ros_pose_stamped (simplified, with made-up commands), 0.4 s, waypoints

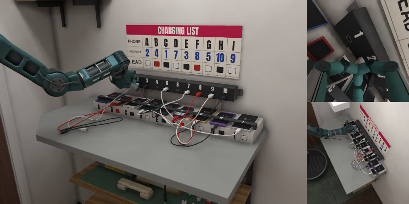R 707 153 133, 75 40 -53, 64 -64 42, 0, tips 0 -6 137, 5 3 137, -8 5 135. Base. Camera 146 -1018 491, 46 82 -33, 87 -50 -3
pose: {position: {x: 0.7073, y: 0.1530, z: 0.1326}, orientation: {x: 0.766, y: 0.422, z: 0.484, w: 0.007}}
gripper: {position: 0.0000}
thumb: {thumb_x: 0.0000, thumb_y: -0.0065, thumb_z: 0.1369}
index: {index_x: 0.0045, index_y: 0.0026, index_z: 0.1369}
middle: {middle_x: -0.0078, middle_y: 0.0045, middle_z: 0.1353}
base: {forward: 0.0000, left: 0.0000, turn_left: 0.000}

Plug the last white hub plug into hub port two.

pose: {position: {x: 0.7083, y: 0.1547, z: 0.1326}, orientation: {x: 0.767, y: 0.422, z: 0.483, w: 0.009}}
thumb: {thumb_x: 0.0000, thumb_y: -0.0141, thumb_z: 0.1356}
index: {index_x: 0.0105, index_y: 0.0056, index_z: 0.1340}
middle: {middle_x: -0.0118, middle_y: 0.0070, middle_z: 0.1344}
base: {forward: 0.0001, left: 0.0000, turn_left: 0.000}
